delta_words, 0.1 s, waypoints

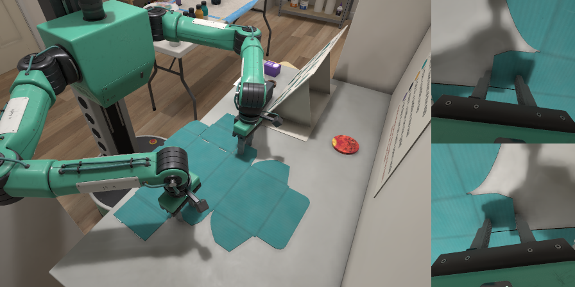R -90 675 402, 5 100 6, -59 8 -80, 45. L 97 675 651, -4 100 -5, -59 -7 -81, 45. Base. Camera 689, -1 71 70, 100 1 0

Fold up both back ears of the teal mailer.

R right 3 up 1 away 2 tipaway 1 tipright 1 close 1 L left 1 up 1 near 2 tipnear 1 close 1 B500499500
